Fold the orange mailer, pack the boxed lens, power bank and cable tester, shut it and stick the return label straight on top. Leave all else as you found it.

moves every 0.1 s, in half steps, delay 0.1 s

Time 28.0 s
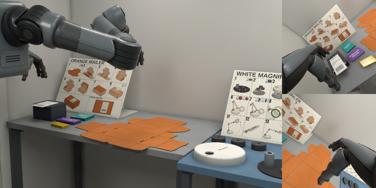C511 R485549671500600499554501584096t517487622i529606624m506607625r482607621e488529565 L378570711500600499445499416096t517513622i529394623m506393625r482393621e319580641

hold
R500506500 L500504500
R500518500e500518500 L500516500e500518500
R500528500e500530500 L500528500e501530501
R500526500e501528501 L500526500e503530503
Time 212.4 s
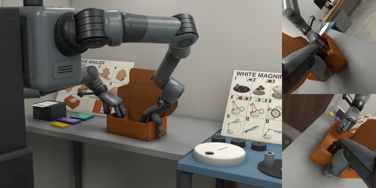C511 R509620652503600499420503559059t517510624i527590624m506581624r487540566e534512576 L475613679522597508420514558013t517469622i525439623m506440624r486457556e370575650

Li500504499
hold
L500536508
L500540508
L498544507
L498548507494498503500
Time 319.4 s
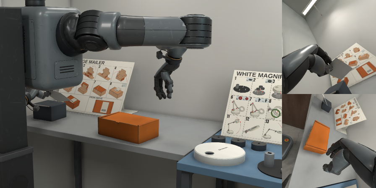C511 R523577638515598484447521582031t517523623i526571625m506571624r487540567e539511539 L399584694536538585485592465000t517460622i524446624m506449623r487458556e308540610

L602496440500512500500
L602498440500512500500
L602500443500512500500
L602500443500512500500e547562504
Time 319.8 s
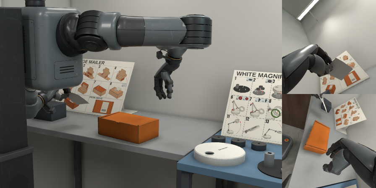C511 R523576638515598484447521582031t517523623i526571625m506571624r487540567e539511539 L422584680542538582482592466000t517460622i524446624m506449623r487458556e314552609

L601502444500510500500e551560503
L599506446500508500500
L596506448
L593508448500504500500
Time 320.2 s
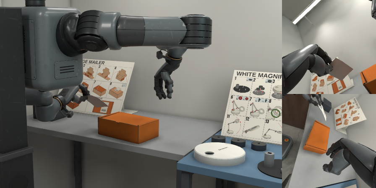C511 R523577638515598484447521582031t517523623i526571625m506571624r487540567e539511539 L445584668547538580481592467000t517460622i524446624m506449623r487458556e326566608

L593510448
L595510450e580546490
L593510451e583540493
L584508456
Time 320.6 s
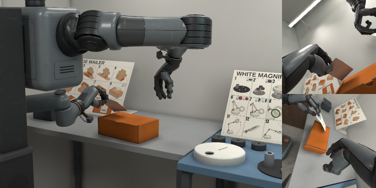C511 R523577638515598484447521582031t517523623i526571625m506571624r487540567e539511539 L466586657548538579480593468000t517460622i524446624m506449623r487458556e344578604

L563506465
L541504477
L519502488
hold
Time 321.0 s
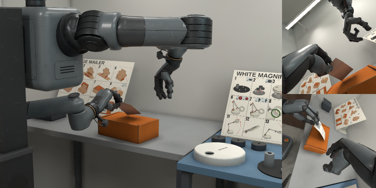C511 R524577638514598484447521582031t517523623i526571625m506571624r487540567e539511539 L478587650548538579480592468000t517460622i524446624m506449623r487458556e357583602

hold
hold
hold
hold
R500500500 L500500503
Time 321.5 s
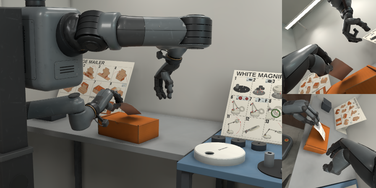C511 R523577638514598484447521582031t517523623i526571625m506571624r487540567e539511539 L479587650548538579480592467000t517460622i524446624m506449623r487458556e358583602

hold
hold
R499502501 L501502501501500501500
R492510512500498500500 L507502505509498510500
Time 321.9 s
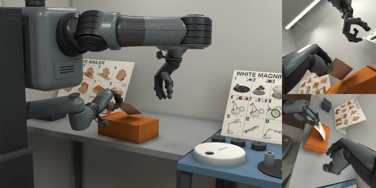C511 R523577638515598484447521582031t517523623i526571625m506571624r487540567e539511539 L479587650548538579480592467000t517460622i524446624m506449623r487458556e358583602

R483520526500496500500 L514504506519498521500t501492498i500506498r500499500
R475530538500492500500e502520544 L514512506517498522500e510504518
R469538547500490500500 L510520508512500516500e507504526
R466540549500492500500 L504526504505500509500e503502519
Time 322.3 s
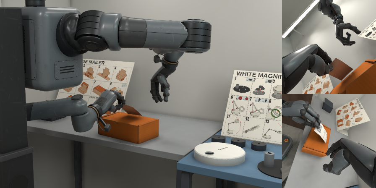C511 R519582644515598484444521580031t517523623i526571625m506571624r487540567e540514545 L481588651542535583468592477000t517460623i524447624m506449623r486457556e360584604

R466538546500492500500 L500528503
R475528536501492499500 L499528499
R483518523 L500528497
R491510511 L501526499e505502514
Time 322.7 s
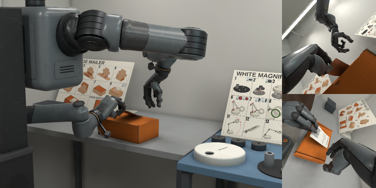C511 R513589654516598485439522576031t517523623i526571625m506571624r487540567e539521556 L481595652541535584466591478000t517460623i524447624m506449623r486457556e361584606

L500522500e505502520
L499514501e502502514
hold
hold
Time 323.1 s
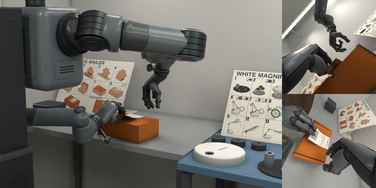C511 R512590655516598486439521577031t517523623i526571625m506571624r487540567e538522558 L481599652542535584466592478000t517460623i524447624m506449623r486457556e362585610

hold
hold
R479504513500498500500 L499500496
R456508529 L499500493
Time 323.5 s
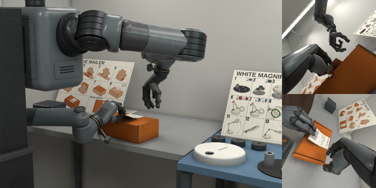C511 R512590655516598486439521577031t517523623i526571625m506570624r487540567e538522558 L481599652542535584466591478000t517460623i524447624m506449623r486457556e362585610

R434512543
R424520550
R443542535500500500500
R472558517e485526525
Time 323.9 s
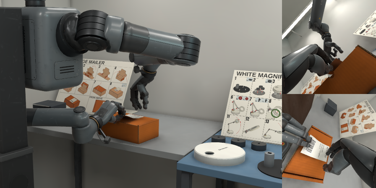C511 R498594664516598486439521576031t517523623i526571625m506571624r487540567e535526568 L481599651541535584466591478000t517460623i524447624m506449623r486457556e362585609

R493550504
R500526500
R506520495 Lt500490497
R505516493i500504501
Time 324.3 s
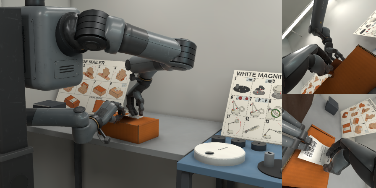C511 R495601666516598487438520576029t517523623i525567624m506570624r487540567e533530572 L481599651541535584466592478000t517461623i524447624m506449623r486457556e362584609

R499498484i501506501
R491484475m500501501
R482492471i500505500
R476512468i500500501
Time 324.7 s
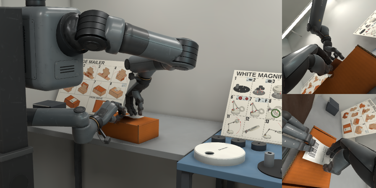C511 R494599663516598486439521576032t517523623i526572625m506571625r487540567e534529570 L481599651542535584466591478000t517460623i524446624m506449623r486457556e362584609

R483526478i500498500
R495530491
R502530493
Ri500504501m500501500
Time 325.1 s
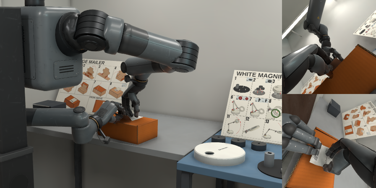C511 R490601660515598488439519577029t517523623i525567623m506569624r487540567e534531568 L481599651542535584466591478000t517460623i524447624m506448624r486457556e362584609

Ri500505502
Ri501506502m500503500
Ri501507503m500503501 Lt501493498i500504499m500505498
R505528490i501508503m500503501 Lt500498499i500501499m500502499
R506532492i501509503 L500498503t500501500i500499500m500499500
Ri501510502 L501496501t500501500
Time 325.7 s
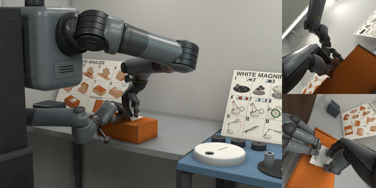C511 R490601660515598488439518577029t517523623i525566624m506570624r487540567e534531568 L481599651542535584466591478000t517461623i524446624m506448624r486457556e362584609

Ri501512502m500503501 Lt499501500i500498500m500498500
Ri501513503 L503498503t499502500i500497500m500497500
Ri501514503 L503498503t499505499i501494500m500492500r500501502
Ri501515503m500504502 Lt499512499i501488500m500487500r500501505
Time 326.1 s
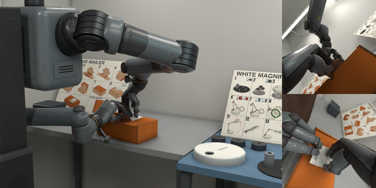C511 R490601660515598488439518577029t517523623i525566623m506570624r487540567e534531568 L481598651542535584466592479003t517464624i524444624m506445624r486457556e362584609

Ri501516503 Lt499514499r500501505
Ri502517503 Lt499513500i501493501m500492501r500501505
Ri502518503 L501502504t499510500i500497501r500501505
Ri502518503 L501502504r500501505
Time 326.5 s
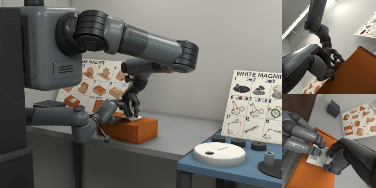C511 R490601660515598489439518577030t517523623i525567624m506571624r487540567e534531568 L481598650542535584466592479027t518477623i525433624m506433624r487459562e362584609

Ri502519503 L499502501494500505500t498504500
L496502496488500511500t498503501
Ri502520502 L493500493485500511500
Ri502521502 L493500490487500509500t497503501
